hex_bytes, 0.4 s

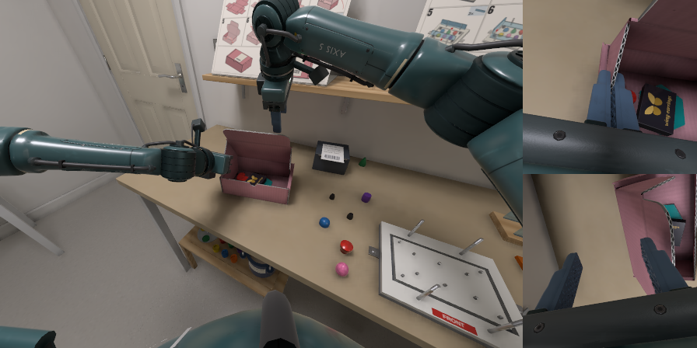R 49 168 455, 12 92 38, -25 40 -88, 62. L -112 299 455, 24 50 83, 95 4 -30, 2. Base. Camera 411, 0 62 79, 100 0 0

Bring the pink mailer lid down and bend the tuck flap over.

7C682F81D7E980080C6EF800800800800800800FF7800800800
